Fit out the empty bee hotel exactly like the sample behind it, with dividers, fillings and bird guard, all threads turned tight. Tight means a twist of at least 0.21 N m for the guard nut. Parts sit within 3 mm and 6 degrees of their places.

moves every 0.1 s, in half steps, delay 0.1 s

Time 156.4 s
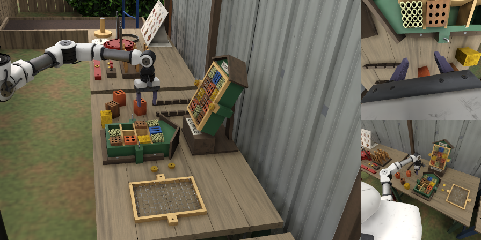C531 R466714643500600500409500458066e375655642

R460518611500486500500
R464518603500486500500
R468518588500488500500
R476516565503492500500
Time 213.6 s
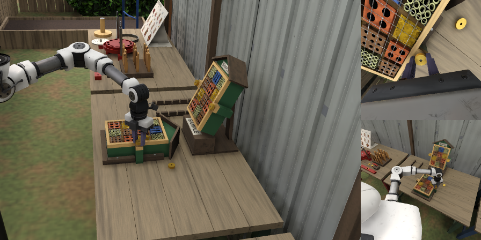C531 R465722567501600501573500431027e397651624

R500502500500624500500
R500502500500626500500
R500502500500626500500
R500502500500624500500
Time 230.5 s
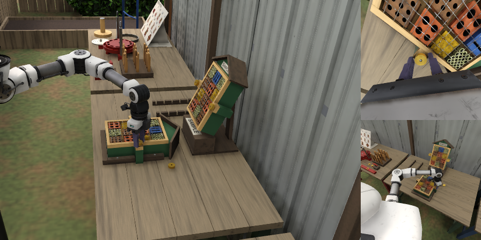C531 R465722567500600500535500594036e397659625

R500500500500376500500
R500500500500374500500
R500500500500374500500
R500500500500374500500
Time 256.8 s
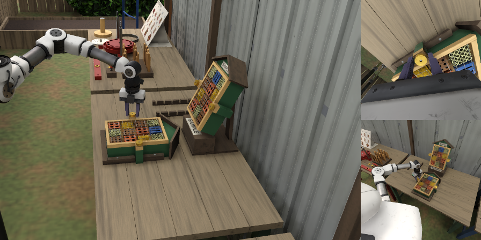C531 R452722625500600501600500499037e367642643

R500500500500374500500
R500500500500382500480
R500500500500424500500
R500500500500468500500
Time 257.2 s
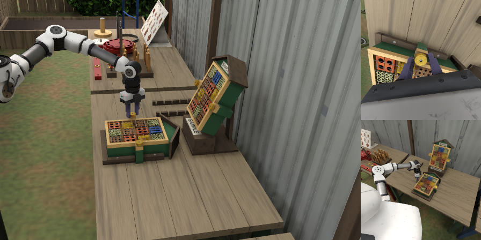C531 R452722625500600500565500576037e368638642

R500500500
hold
hold
R500500500500510500500
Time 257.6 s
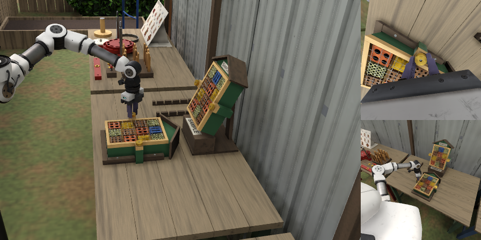C531 R452722624500600500554500584028e368637641

R500500500500550500500
R500500500500594500500
R500500500500620500500
R500500500500626500500
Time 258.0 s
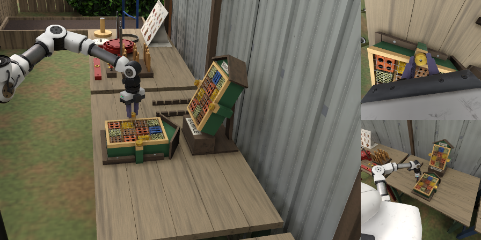C531 R452722624500600501578500562028e368639642

R500500500500626500500
R500500500500626500500
R500500500500626500500
R500500500500626500500
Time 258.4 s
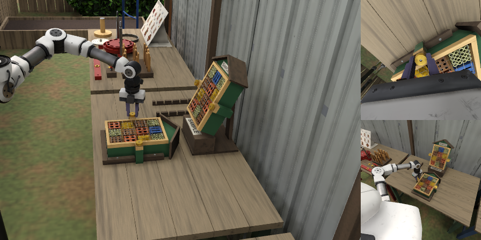C531 R452722624500600501598500478028e367643644

R500500500500626500500e498526507
R500500500500626500500
R500500500500626500500
R500500500501626502500
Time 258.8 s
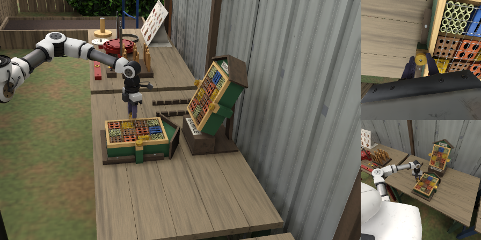C531 R452722625500600500544500410028e366648645

R500500500501626502500
R500500500500626500500
R502500499500626500500
R502500499500626500500
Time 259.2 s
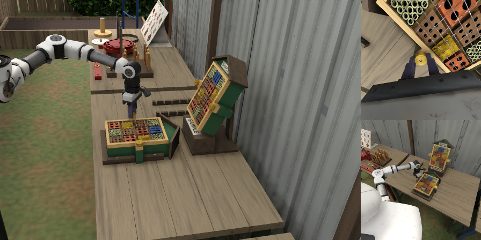C531 R452722625500600501458501409028e365651646

R502500499500628500500
R500500500500628500500
R500500500500626500500
R500500500501626502500
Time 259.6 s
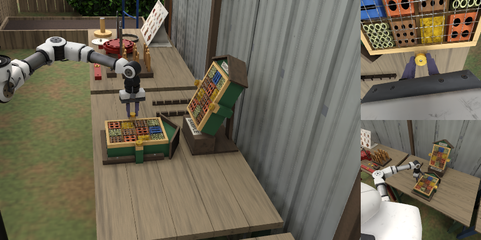C531 R452722624500600500403500476027e365653646

R500502500501626502500
R500502500500626500500
R500502500500626500500
R500502500501626502500
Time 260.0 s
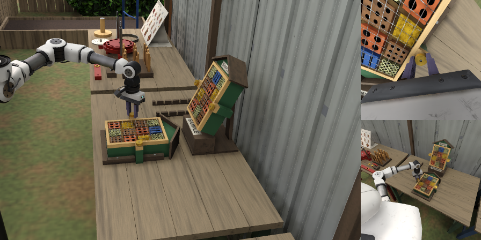C531 R452722624500600500420500560027e365655646

R500502500501626502500
R500502500500618500500
R502500499500578500500
hold
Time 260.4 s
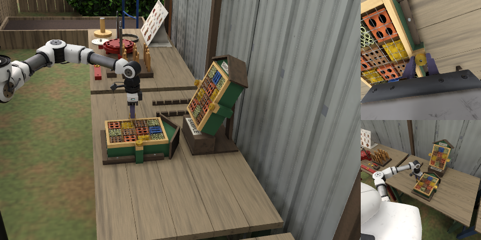C531 R452722625500600500495500600027e365656647

R502500499500506500500
hold
hold
R502500499500500500510
hold
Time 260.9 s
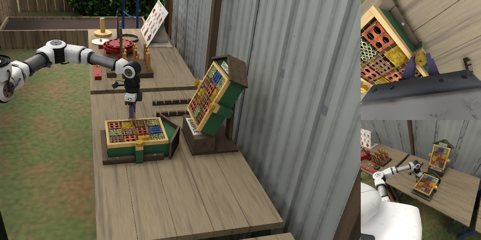C531 R452722625500600500509500600027e365657646

hold
hold
R498500501500490500500
R498500501500450500500e498506501
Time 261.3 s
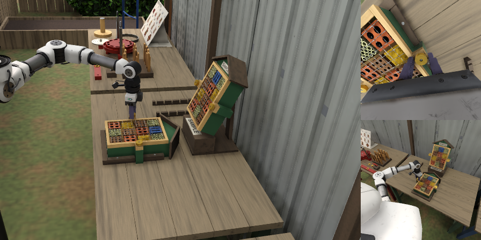C531 R452722624500600500509500600037e365657646

R500500500500404500500
R500500500500380500500
R500500500500374500500
R500500500500374500500
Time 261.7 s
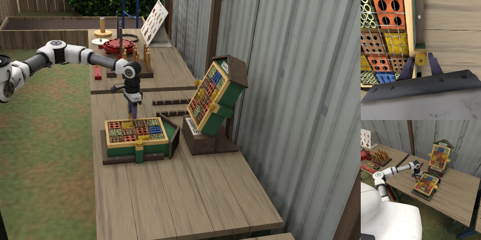C531 R452722624500600500446500584037e365657646

R500500500500374500500
R500500500500374500500
R500500500500374500500
R500500500500374500500
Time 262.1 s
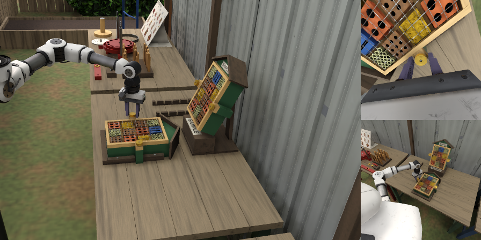C531 R452722624500600500401500510037e365655646

R500500500500374500500
R500500500500374500500
R500500500500374500500
R500500500502374499500
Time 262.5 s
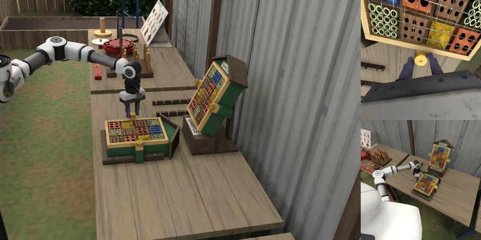C531 R452722624500600500438500422037e366652646

R501500502502374499500
R500500500499374498500
R500500500499374498500
R500500500500374500500
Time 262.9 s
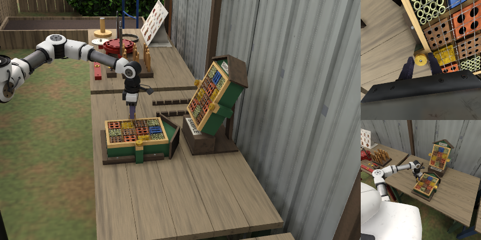C531 R452722624500600500511500401037e366650645

R500498500500374500500
R500500500500374500500
R500500500500374500500
R500500500500374500500
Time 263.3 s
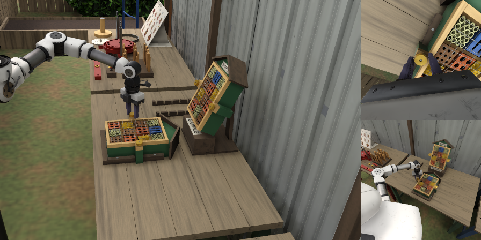C531 R452722624500600500584500446037e366647645

R500500500500374500500
R500500500500374500500
R500498500500374500500
R500500500500374500500
